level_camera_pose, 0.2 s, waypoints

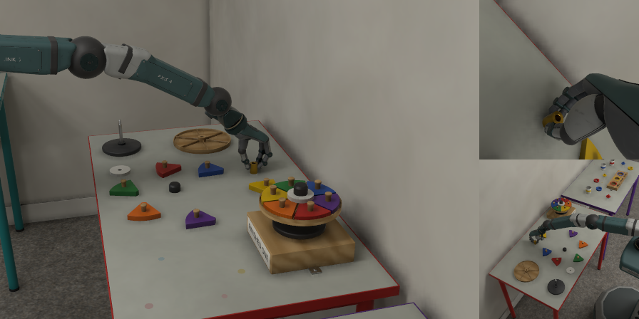R 43 735 1597, 0 100 0, 93 0 38, 14, tips 15 32 124, 24 60 125, 7 62 124. Base. Camera 761, 0 41 91, 100 0 0
R511684649500600500593500538014t500500500i500500500m500500500 B500500500

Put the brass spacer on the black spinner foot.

R510680650500600500593500538000t501510497i499494498m499495498
